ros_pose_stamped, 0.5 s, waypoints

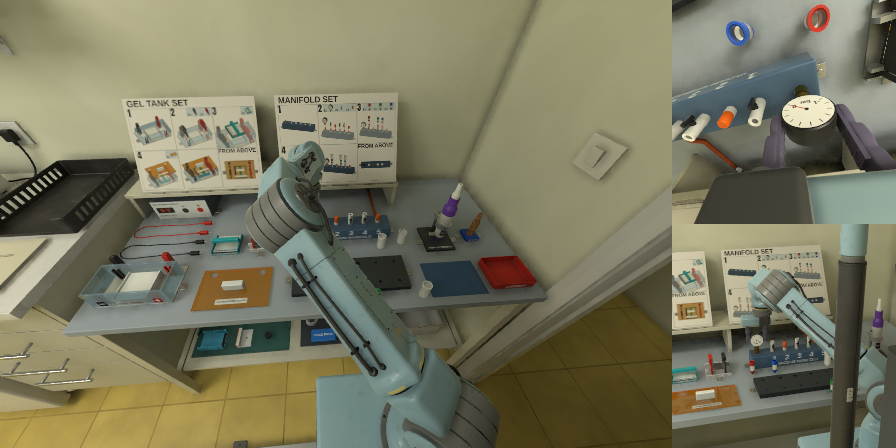R 625 216 110, 0 0 -100, 8 100 0, 49. Base. Head -4 44. Camera 22 179 636, 72 -5 -70, -7 -100 0
pose: {position: {x: 0.6254, y: 0.2158, z: 0.1097}, orientation: {x: 0.040, y: 0.999, z: 0.001, w: 0.001}}
gripper: {position: 0.0486}
base: {forward: 0.0000, left: 0.0000, turn_left: 0.000}
head: {pan: -0.073, tilt: 0.771}

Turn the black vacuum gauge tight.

pose: {position: {x: 0.6263, y: 0.2137, z: 0.1125}, orientation: {x: 0.041, y: 0.999, z: 0.003, w: 0.002}}
gripper: {position: 0.0598}
base: {forward: 0.0000, left: 0.0001, turn_left: 0.000}
